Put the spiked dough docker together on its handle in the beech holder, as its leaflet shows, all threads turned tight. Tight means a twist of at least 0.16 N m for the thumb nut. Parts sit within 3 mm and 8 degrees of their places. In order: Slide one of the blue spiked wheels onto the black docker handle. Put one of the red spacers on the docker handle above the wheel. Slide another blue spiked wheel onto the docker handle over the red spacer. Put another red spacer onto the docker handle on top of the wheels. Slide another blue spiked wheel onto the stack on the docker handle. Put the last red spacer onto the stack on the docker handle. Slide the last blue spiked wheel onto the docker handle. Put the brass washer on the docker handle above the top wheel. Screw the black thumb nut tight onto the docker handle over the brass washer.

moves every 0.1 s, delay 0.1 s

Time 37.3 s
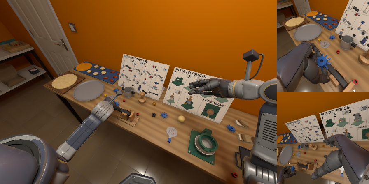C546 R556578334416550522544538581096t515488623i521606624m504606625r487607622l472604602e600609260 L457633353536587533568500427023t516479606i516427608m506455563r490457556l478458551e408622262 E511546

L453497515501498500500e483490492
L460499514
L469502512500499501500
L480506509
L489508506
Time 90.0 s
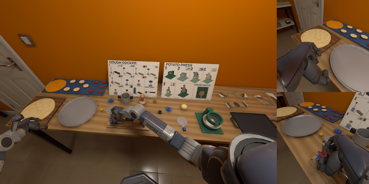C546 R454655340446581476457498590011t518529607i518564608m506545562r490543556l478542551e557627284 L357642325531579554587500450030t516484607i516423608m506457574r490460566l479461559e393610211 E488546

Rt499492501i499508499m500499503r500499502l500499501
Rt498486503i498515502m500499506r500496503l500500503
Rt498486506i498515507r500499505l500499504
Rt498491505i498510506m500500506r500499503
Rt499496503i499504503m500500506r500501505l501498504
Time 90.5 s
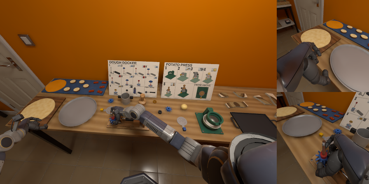C546 R454655340446581476457498590036t515512613i515582614m506543570r490541561l478541555e557627284 L357642325531579554587500450030t516484607i516423608m506457574r490460566l479461559e393610211 E488546

R502496500t499499501
R505490501m500500503r500501503l501499503
R513485505500501501500r500500502e507498503
R524483510500502500500t501500500
R535484513500506499500l500500501
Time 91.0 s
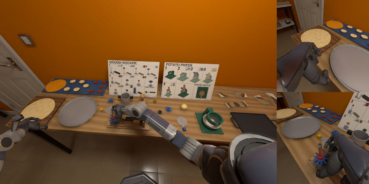C546 R459649343446581477458498591037t515511613i515582614m506543574r490541565l479539559e560626284 L357642325531579554587500450030t516484607i516423608m506457574r490460566l479461559e393610211 E488546

R544486513500510499500r500499501
R550490511500513499500
R552493510500515499500
R551496509500516498500e500508470
R550498509499517498500
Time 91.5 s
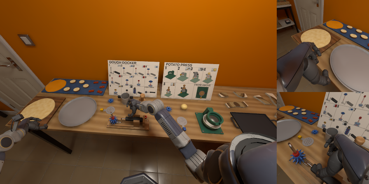C546 R488644351443582493486498599037t515511613i515582614m506543574r490540566l478539560e562631268 L357642325531579554587500450030t516484607i516423608m506457574r490460566l479461559e393610211 E488546

R549499509499518498500
R547500509500518498500
R546500508500517498500
R546500508499517498500
R545501508499518498500
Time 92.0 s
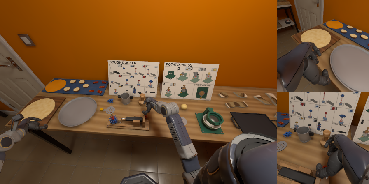C546 R511644356446583510517499599037t515511613i515582614m506543574r490540566l478539560e555634256 L357642325531579554587500450030t516484607i516423608m506457574r490460566l479461559e393610211 E488546

R545501508499518498500
R546502508499518498500
R547503508499518498500
R548505508499517499500
R549507509499517499500
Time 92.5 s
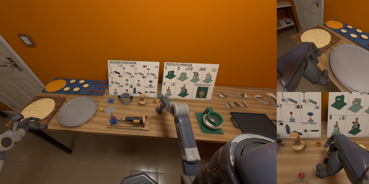C546 R539646362455585526551501586037t515511613i515582614m506543574r490540566l478539560e553634253 L357642325531579554587500450030t516484607i516423608m506457574r490460566l479461559e393610211 E488546

R548512509499517498500
R545519508499515498500
R537525506499513499500e504500500
R525527504500510499500
R515524502500506499500
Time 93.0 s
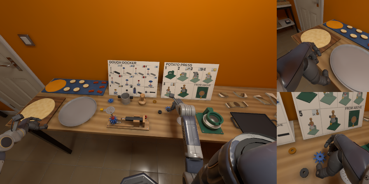C546 R558657367464587535570501571037t515511613i515582614m506543574r490540566l478539560e554634254 L357642325531579554587500450030t516484607i516423608m506457574r490460566l479461559e393610211 E488546

R506519500500503500500
R502512499
R501505499
hold
hold
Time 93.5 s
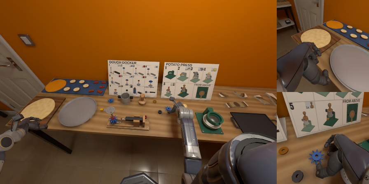C546 R560663367465587535572501570037t515511613i515582614m506543574r490540566l478539560e553634253 L357642325531579554587500450030t516484607i516423608m506457574r490460566l479461559e393610211 E488546

R496505503
R492511508500500499500
R492516509
R494518507
R497514504
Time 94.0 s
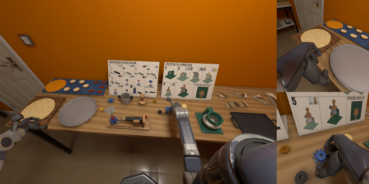C546 R556670371466587535572500570037t515511613i515582614m506543574r490540566l478539560e555634255 L357642325531579553587500450030t516484607i516423608m506457574r490460566l479461559e393610211 E488546

R499508501
Rt499500500
R500505499
R500505499
Rt498500500
Rt499504496i500496494
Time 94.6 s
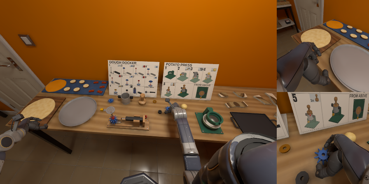C546 R557671372466587536572500570037t516511612i515583613m506543574r490540566l478539560e556634256 L357642325531579554587500450030t516484607i516423608m506457574r490460566l479461559e393610212 E488546

Rt500512494i501488494
Ri502488496
Ri501492499
Rt500503498i500497498
Rt501506498i501495498m500500498r500500497l501500498
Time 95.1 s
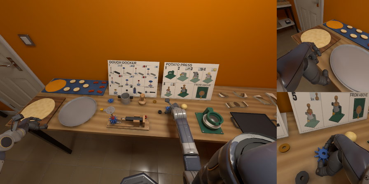C546 R556672371466587536572500570025t516519607i516573608m506543573r490540566l478539560e555634256 L357642325531579554587500450030t516484607i516423608m506457574r490460566l479461559e393610211 E488546

R500500499t500508498i501493497m500500497
R499495499t500508498m500500497r500500497l501500497
R497487498m500500497r500500497l501500497
R492478495m500500497r500500497
R484473492500499500500m500500497r500500497l500500498
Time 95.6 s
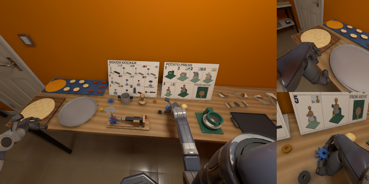C546 R553665370466587535572500570023t516520606i517573608m506544568r490540561l479539555e554634255 L357642325531579554587500450030t516484607i516423608m506457574r490460566l479461559e393610211 E488546

R474471490500495500500t501508498i501492497m500500497r500500497l500500498
R466472487500492500500
R461476485500491500500m500500497r500501498l500501498
R459479485500490500500
R459482485500489501500
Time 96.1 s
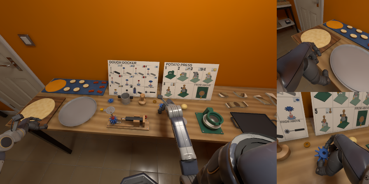C546 R533651362461587530560500580022t517521606i517573608m506544564r490541558l479540552e552634253 L357642325531579554587500450030t516484607i516423608m506457574r490460566l479461559e393610211 E488546

R458484484500488501500m500501499r499501499l500501499
R457485484500487500500
R458486484500487500500
R457487484500487501500m500501499r500501499l500501499e510499510
R457487484500487501500e512498515
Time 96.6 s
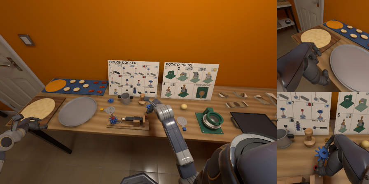C546 R508644353455587519539500592023t517521606i517573608m506545563r490542556l478542551e553634254 L357642325531579554587500450030t516484607i516423608m506457574r490460566l479461559e393610211 E488546

R458488484499488500500
R456488484499488500500
R456488485500488501500
R456489485500488501500
R457490486500490500500
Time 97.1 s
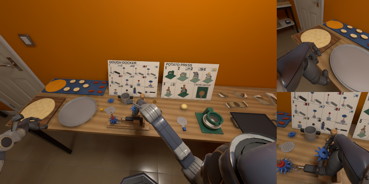C546 R483637344452587508517500598023t517521606i517573608m506545562r490542556l478542551e558631269 L357642325531579554587500450030t516484607i516423608m506457574r490460566l479461559e393610211 E488546

R458491488500491500500e498489538
R463493490500492501500e495489533
R470496493500495501500e492491526
R478498496500497501500
R485499498
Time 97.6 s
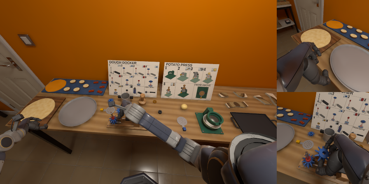C546 R466635340451587503507500600023t517521606i517573608m506545562r490542556l478542551e555626285 L357642325531579554587500450030t516484607i516423608m506457574r490460566l479461559e393610211 E488546

R493499498
hold
R502500499
hold
hold
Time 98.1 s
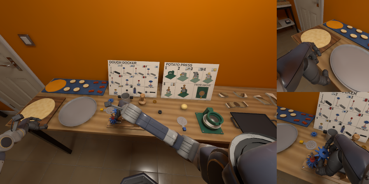C546 R464635340451587503507500600023t517521606i517573608m506545562r490542556l478542551e554626286 L357642325531579554587500450030t516484607i516423608m506457574r490460566l479461559e393610211 E488546

hold
R498499500501500498500
R494499500502500495500
R490500499503500493500
R488499499503500493500
R488499499503500493500
